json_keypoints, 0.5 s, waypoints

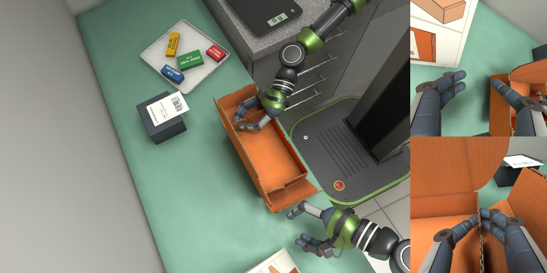R 506 -104 839, 90 -2 -44, -2 -100 0, 0, tips 0 -5 144, 12 8 146, -12 8 147. L 527 226 890, 55 -36 -75, -2 -91 42, 45, tips 0 31 145, 12 -30 147, -12 -30 146. Base. Camera 669 244 1656, -6 -40 -91, -90 42 -13
{"right": {"points": [398.6, -101.9, 892.4, 506.3, -94.0, 839.1, 505.9, -114.0, 839.1], "thumb": [0.0, -5.3, 144.3], "index": [11.5, 8.3, 145.5], "middle": [-11.5, 8.5, 146.5]}, "left": {"points": [460.7, 269.0, 980.9, 526.2, 196.7, 903.9, 527.4, 255.4, 876.9], "thumb": [0.0, 31.4, 145.2], "index": [11.5, -30.5, 146.6], "middle": [-11.5, -30.2, 146.4]}, "base": [0.0, 0.0, 0.000]}

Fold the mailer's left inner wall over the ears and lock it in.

{"right": {"points": [398.3, -101.6, 888.6, 506.0, -93.9, 835.3, 505.6, -113.9, 835.3], "thumb": [0.0, 20.2, 127.9], "index": [11.5, -13.7, 133.5], "middle": [-11.5, -12.5, 134.5]}, "left": {"points": [462.0, 266.5, 974.5, 529.1, 194.4, 898.7, 530.3, 253.2, 871.5], "thumb": [0.0, 31.0, 145.4], "index": [11.5, -30.1, 146.6], "middle": [-11.5, -30.3, 146.4]}, "base": [0.2, -0.2, 0.000]}
